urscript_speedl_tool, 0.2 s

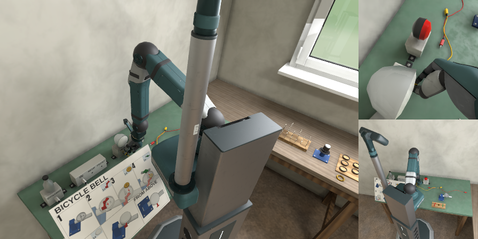R -208 916 864, -65 72 -24, 52 65 55, 0, tips 16 38 123, 16 58 125, 6 45 63. Camera 953, 5 61 79, 100 -9 0

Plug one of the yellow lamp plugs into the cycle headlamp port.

speedl(in_tool([-0.010, 0.007, -0.007, 0.00, 0.00, 0.00]), a=5)
rq_move(255)
set_thumb([0.000, 0.000, 0.000])
set_index([0.000, 0.000, 0.000])
set_middle([0.000, 0.000, 0.000])
